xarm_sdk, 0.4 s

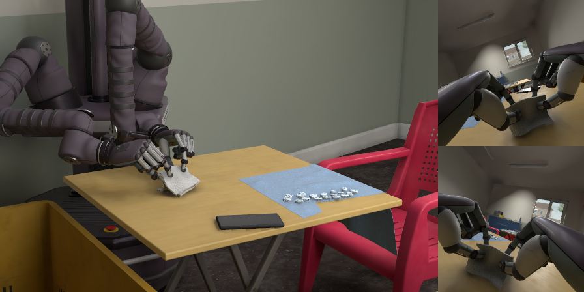R 619 273 52, -4 77 -63, 40 59 70, 5, tips 18 20 140, 15 43 141, 7 38 65, -9 37 58, -23 35 52. L 566 303 48, 70 28 -65, -40 -60 -69, 1, tips 19 -29 139, 14 -52 141, 7 -38 66, -9 -37 57, -23 -35 52. Camera 2419 403 613, -97 0 -26, 0 100 1
right.set_servo_cartesian([619.1, 273.0, 52.3, 132.4, -19.6, 166.1])
right.set_gripper_position(38)
right.move_thumb(17.6, 20.3, 139.7)
right.move_index(15.4, 42.9, 141.2)
right.move_middle(7.4, 37.9, 65.4)
right.move_ring(-9.1, 36.9, 57.8)
right.move_little(-23.2, 35.2, 51.9)
left.set_servo_cartesian([566.1, 302.9, 47.7, -133.3, -18.1, -52.0])
left.set_gripper_position(4)
left.move_thumb(18.7, -29.2, 139.4)
left.move_index(14.2, -51.8, 141.4)
left.move_middle(7.1, -37.6, 65.5)
left.move_ring(-9.0, -36.8, 57.3)
left.move_little(-22.7, -35.4, 51.5)

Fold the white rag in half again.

right.set_servo_cartesian([590.8, 229.0, 32.3, 136.7, -21.3, 165.2])
right.set_gripper_position(0)
right.move_thumb(15.6, 34.4, 136.7)
right.move_index(18.1, 28.3, 133.5)
right.move_middle(7.3, 37.9, 65.3)
right.move_ring(-9.0, 37.0, 57.8)
right.move_little(-23.2, 35.1, 51.6)
left.set_servo_cartesian([537.1, 259.5, 27.7, -137.5, -19.1, -50.6])
left.set_gripper_position(0)
left.move_thumb(16.2, -40.7, 136.5)
left.move_index(16.8, -36.6, 134.8)
left.move_middle(7.0, -37.3, 66.1)
left.move_ring(-9.0, -36.8, 57.2)
left.move_little(-22.7, -35.5, 51.4)
